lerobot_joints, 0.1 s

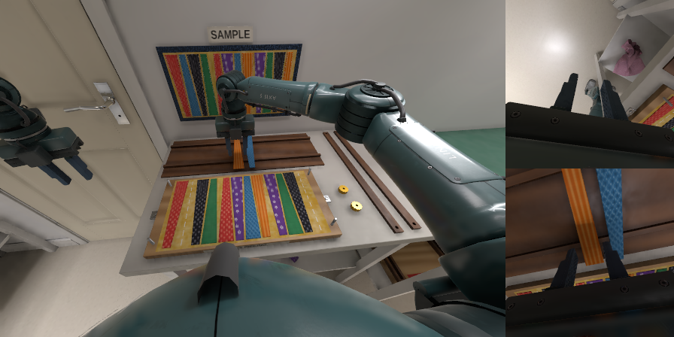R joints 92 8 -94 61 -87 88 -125, 556 -23 56, 1 0 -100, -3 -100 0, 39. L joints 111 68 -108 96 -82 91 -139, 455 390 100, 0 0 -100, 24 -97 0, 36. Torso joints 334. Base. Head -8 45. Camera 110 -11 415, 70 -10 -71, -14 -99 0
{"right_j1.pos": 92.4, "right_j2.pos": 7.6, "right_j3.pos": -93.6, "right_j4.pos": 60.9, "right_j5.pos": -86.7, "right_j6.pos": 88.3, "right_j7.pos": -125.0, "right_grip.pos": 36, "left_j1.pos": 110.7, "left_j2.pos": 67.6, "left_j3.pos": -107.8, "left_j4.pos": 95.8, "left_j5.pos": -82.2, "left_j6.pos": 90.7, "left_j7.pos": -139.3, "left_grip.pos": 33, "t1.pos": 334.5, "forward.pos": 0.0, "left.pos": 0.0, "turn_left.pos": 0.0, "pan.pos": -8.0, "tilt.pos": 44.9}

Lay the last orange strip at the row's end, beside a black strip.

{"right_j1.pos": 89.9, "right_j2.pos": 4.9, "right_j3.pos": -94.5, "right_j4.pos": 54.0, "right_j5.pos": -87.9, "right_j6.pos": 86.1, "right_j7.pos": -129.1, "right_grip.pos": 36, "left_j1.pos": 110.7, "left_j2.pos": 67.6, "left_j3.pos": -107.8, "left_j4.pos": 95.8, "left_j5.pos": -82.2, "left_j6.pos": 90.7, "left_j7.pos": -139.3, "left_grip.pos": 33, "t1.pos": 334.5, "forward.pos": 0.1, "left.pos": -0.1, "turn_left.pos": 0.0, "pan.pos": -8.0, "tilt.pos": 44.9}
